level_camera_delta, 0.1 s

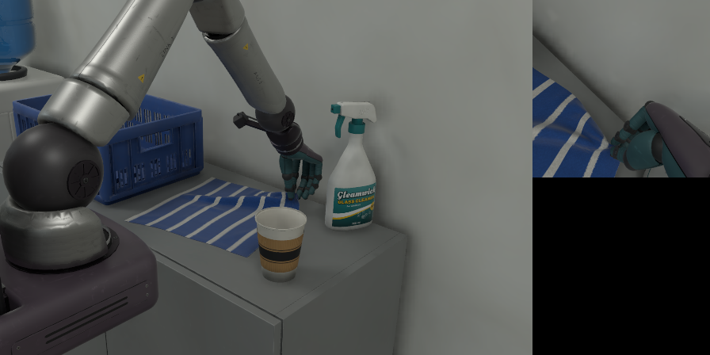R 73 498 1164, 0 100 -1, 54 1 84, 0, tips 15 36 125, 21 48 125, 4 47 126, -13 47 122, -27 49 109. Camera 544, 1 37 93, 100 -2 0

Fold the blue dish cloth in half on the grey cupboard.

R489461478499495498500t501519494i499491496m501497499r500500500l500501500
